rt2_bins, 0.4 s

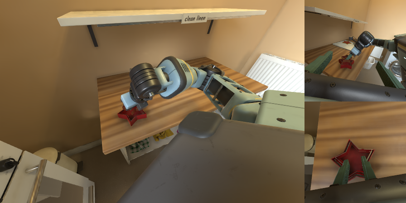R 470 -227 61, 50 -7 -87, -17 -99 -2, 30. L 425 81 245, 4 -100 -7, -100 -4 -7, 110. Camera 191 -59 392, 50 -51 -70, -72 -70 0

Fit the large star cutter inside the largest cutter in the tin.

0 126 135 110 129 127 128 178 128 128 128 128 128 128 0
